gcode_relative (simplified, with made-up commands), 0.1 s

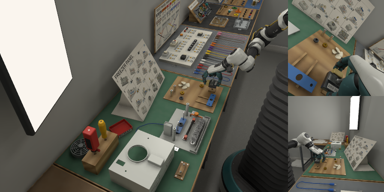R 251 -405 69, 0 1 -100, 51 -86 -1, 57, tips 15 11 124, 24 83 125, 7 83 125, -10 41 58, -22 41 53. Base. Camera 1183 322 927, -41 -65 -64, -83 55 -3

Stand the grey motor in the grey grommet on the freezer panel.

G91 G1 X22.1 Y8.2 Z9.5 A-0.1 B0.1 C0.8 S41.9
